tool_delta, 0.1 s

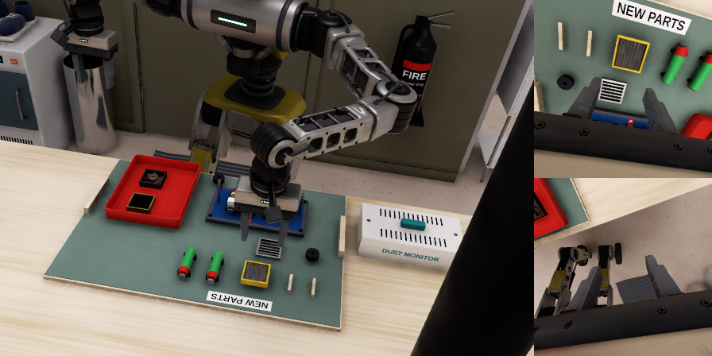R -353 591 1081, 0 100 0, -97 0 24, 60. L 50 680 690, 0 100 1, -99 0 15, 58. Camera 1614, 5 62 79, 100 -8 0

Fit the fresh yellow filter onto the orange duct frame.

R500500500 L528503512500501500500
